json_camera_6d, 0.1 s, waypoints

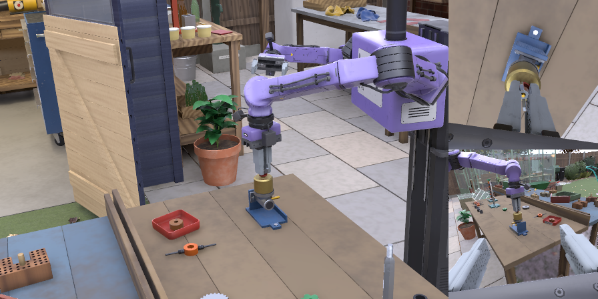R 153 -274 2023, -18 43 -88, -98 -11 15, 94. L 104 51 1565, 7 93 36, 86 -23 45, 12. Camera 1543, -6 -93 -36
{"right": {"position": [0.153, -0.274, 2.023], "rotation": [0.032, -0.897, -0.441, -0.983, -0.108, 0.149], "gripper": 0.094}, "left": {"position": [0.104, 0.051, 1.565], "rotation": [-0.501, -0.279, 0.819, 0.863, -0.232, 0.449], "gripper": 0.012}}

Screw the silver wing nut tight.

{"right": {"position": [0.153, -0.274, 2.022], "rotation": [0.033, -0.897, -0.442, -0.983, -0.108, 0.147], "gripper": 0.094}, "left": {"position": [0.105, 0.051, 1.564], "rotation": [0.099, -0.361, 0.927, 0.993, -0.023, -0.115], "gripper": 0.000}}
